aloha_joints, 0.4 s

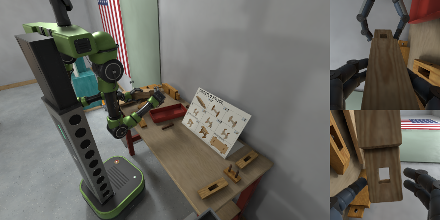R joints 8 -9 120 36 -80 -57, 536 -103 159, 65 76 -6, -5 12 99, 64, tips 0 -41 145, 12 40 146, -12 40 146. L joints -35 -26 127 -7 -50 10, 455 -1 145, 89 -45 3, 2 -3 -100, 50, tips 0 35 145, 12 -32 146, -12 -31 146. Torso joints 592. Base. Camera -333 -956 833, 61 54 -57, 65 -76 -2
[-0.606, -0.460, 2.225, -0.129, -0.873, 0.181, 0.40, 0.000, 0.035, 0.145, 0.012, -0.032, 0.146, -0.012, -0.031, 0.146, 0.140, -0.166, 2.098, 0.620, -1.388, -0.996, 0.51, 0.000, -0.041, 0.145, 0.012, 0.040, 0.146, -0.012, 0.040, 0.146, 0.592, 0.000, 0.000, 0.000]

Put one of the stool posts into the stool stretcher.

[-0.607, -0.459, 2.229, -0.132, -0.883, 0.180, 0.28, 0.000, 0.005, 0.136, 0.012, -0.009, 0.140, -0.012, -0.010, 0.140, 0.140, -0.166, 2.098, 0.621, -1.388, -0.997, 0.30, 0.000, -0.034, 0.145, 0.012, 0.031, 0.146, -0.012, 0.033, 0.146, 0.592, 0.000, 0.000, 0.000]
